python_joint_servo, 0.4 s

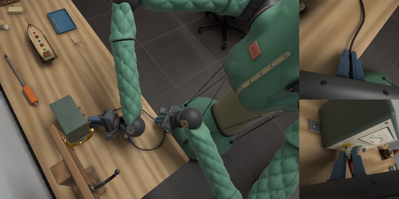R joints 93 11 -124 100 -149 98 60, 837 3 38, 81 -44 -38, 16 -45 88, 14. L joints 26 39 -46 139 -143 89 25, 546 67 37, 39 -36 -85, -68 -73 0, 4. Torso joints 622. Camera 764 326 897, -22 -39 -90, -96 26 12
right.servo_j([1.629, 0.201, -2.166, 1.739, -2.609, 1.707, 1.050])
right.gripper.move(0.014)
left.servo_j([0.453, 0.675, -0.807, 2.429, -2.491, 1.554, 0.440])
left.gripper.move(0.004)
torso.move(0.622)

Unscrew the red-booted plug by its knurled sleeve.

right.servo_j([1.597, 0.321, -2.034, 1.784, -2.544, 1.507, 1.109])
right.gripper.move(0.029)
left.servo_j([0.454, 0.674, -0.808, 2.427, -2.490, 1.555, 0.439])
left.gripper.move(0.000)
